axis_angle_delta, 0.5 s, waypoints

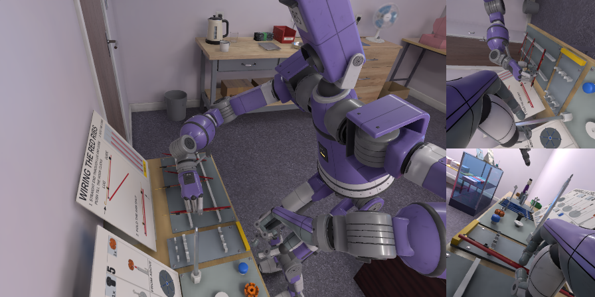R 490 54 42, -11 34 -94, 11 94 32, 0, tips 17 36 106, 19 57 108, 7 43 68, -10 42 61. L 416 309 212, 72 1 -69, -1 100 0, 5, tips 15 -33 124, 15 -61 126, 6 -44 74, -10 -40 66. Base. Camera 611 585 710, -26 -76 -60, -96 28 7

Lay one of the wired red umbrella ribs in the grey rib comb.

right position: -0.7 10.5 -0.3; rotation: -0.03 0.01 1.00 3.6; thumb: 0.0 0.1 0.0; index: 0.0 -0.1 0.0; middle: 0.0 0.0 0.0; ring: 0.0 0.0 0.0
left position: 0.0 0.0 0.0; gripper: 0.5; index: 0.0 0.1 0.0; middle: 0.0 0.0 -0.1; ring: 0.0 0.0 -0.1
base: 0.0 0.0 0.0
